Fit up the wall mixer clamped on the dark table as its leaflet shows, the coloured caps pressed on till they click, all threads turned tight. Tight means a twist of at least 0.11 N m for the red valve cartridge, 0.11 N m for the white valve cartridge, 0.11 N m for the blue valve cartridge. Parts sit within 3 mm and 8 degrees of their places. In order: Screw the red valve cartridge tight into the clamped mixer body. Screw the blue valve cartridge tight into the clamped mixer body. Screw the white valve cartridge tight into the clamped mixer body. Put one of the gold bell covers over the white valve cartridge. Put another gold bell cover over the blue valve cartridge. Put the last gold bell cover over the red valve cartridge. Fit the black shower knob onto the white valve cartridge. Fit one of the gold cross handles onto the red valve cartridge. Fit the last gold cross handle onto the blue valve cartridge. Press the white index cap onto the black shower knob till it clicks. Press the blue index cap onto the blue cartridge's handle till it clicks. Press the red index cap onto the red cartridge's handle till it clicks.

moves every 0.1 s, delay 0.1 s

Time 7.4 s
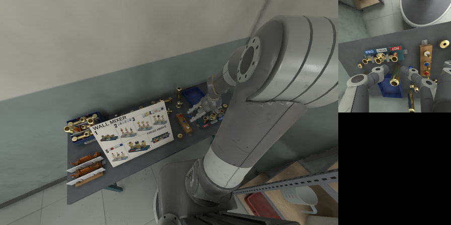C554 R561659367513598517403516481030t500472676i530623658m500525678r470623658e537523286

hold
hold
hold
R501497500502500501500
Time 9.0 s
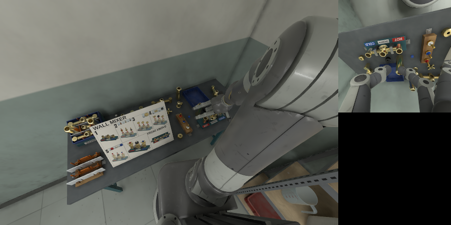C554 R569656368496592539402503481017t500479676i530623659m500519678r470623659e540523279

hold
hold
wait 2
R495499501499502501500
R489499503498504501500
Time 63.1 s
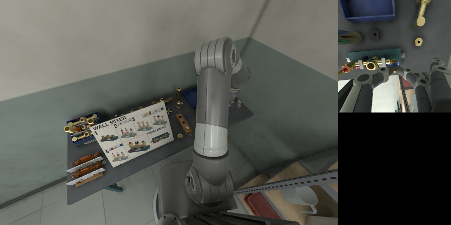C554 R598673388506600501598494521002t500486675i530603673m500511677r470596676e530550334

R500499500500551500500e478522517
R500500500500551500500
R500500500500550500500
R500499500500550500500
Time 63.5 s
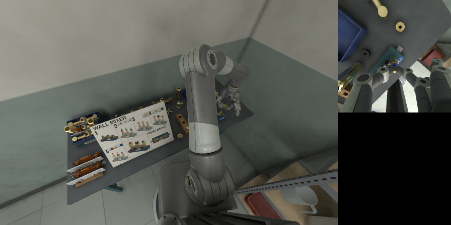C554 R599673388505600497584494446002t500486675i530603673m500511677r470596676e521560341

R500500500500550500500
R500500500500550500500
R500500500500548501500
R500500500500540501500
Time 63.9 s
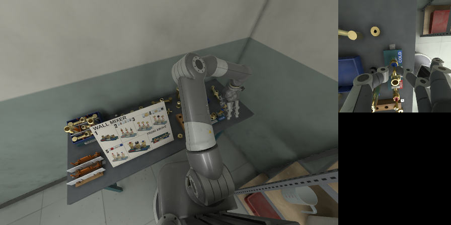C554 R599673388502600495522494403002t500485675i530603673m500511677r470596676e516570348

R500500500500530500500t500513495i500504498m500480491r500499500
R500500500500519500500t500504498i500501499m500493497e496512505
R500500500500509500500t500499500i500499500m500501500r500501500
Rt500498500i500499501m500502500r500501500
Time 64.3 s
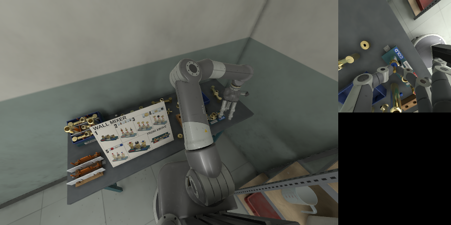C554 R599673388498600495474494404003t500485675i530605672m500512678r470595676e514577351

Rt500497500m500503500
hold
Rt500498500i500502499m500502500r500503498
R500500499500498500500i500509494m500502500r500513493
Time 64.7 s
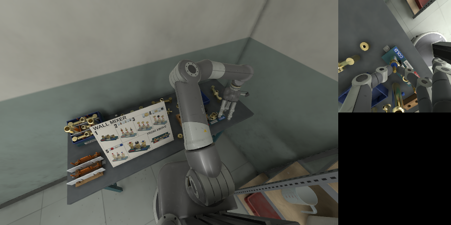C554 R598673388498600495472494404009t500482675i530604673m500515678r470596676e514577351

R500499499500489500500t500499500i500510493m500502500r500517490
R500499500500476500500i500514489r500516490
R500500500500463500500t500499500i500510492m500501500r500515490
R500500500500455500500r500511491
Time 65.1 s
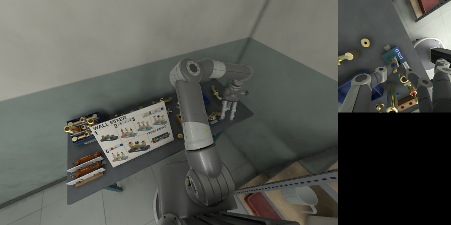C554 R599673388499600494490494401013t500481675i530612667m500517678r470612667e515574350

R500500500500451500500r500508494
R499500500500450500500i500505496
R499499499500451500500i500505496
R499499499501451499500i500505496r500501499
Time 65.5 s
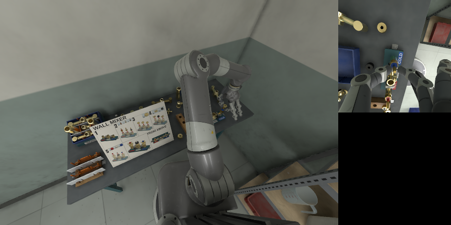C554 R598673388503600495560494420014t500480675i530617664m500517678r470624658e519564345

R499499500501451500500i500505495
R500500499500451500500e515482487
R501500500500450500500i500504496
R500500499500450500500i500503497
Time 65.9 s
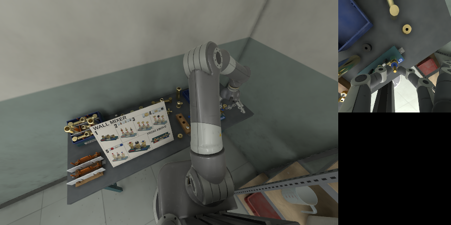C554 R598673388506600499598494483014t500480675i530620661m500517678r470625657e525555338

R500499499500451500500i500503497
R500499499500451500500
R500500499500451500500i500503497
R501500499500451500500i500503497
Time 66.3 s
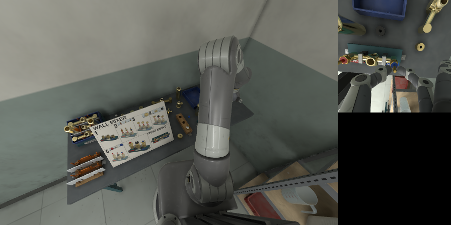C554 R598673388505600503582494557014t500480675i530619662m500518678r470625657e535547331

R501499500500450500500i500506494
R501499500501450500500
R500500500500451500500
R500500499500451500500e518498494
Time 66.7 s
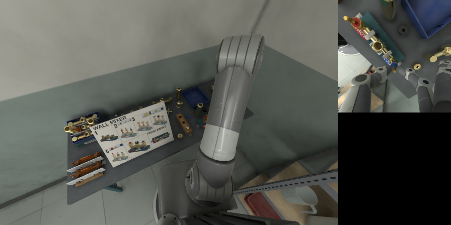C554 R598673388501600506519494598014t500480675i530618663m500518678r470625657e545544325

R501500500500451500500
R501500500500451500500
R501500500500451500500
R501500501500450500500
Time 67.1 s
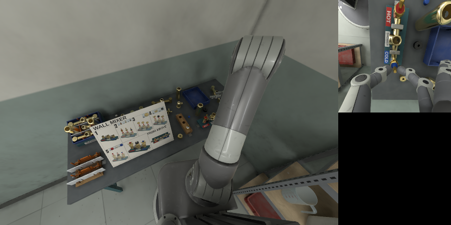C554 R599673388497600505446494584014t500480675i530619662m500518678r470625657e554543323

R500500500500450500500
R500500500500451500500t500503500m500496500
R500500501500451500500t500504500
R500500501500452500500m500496500
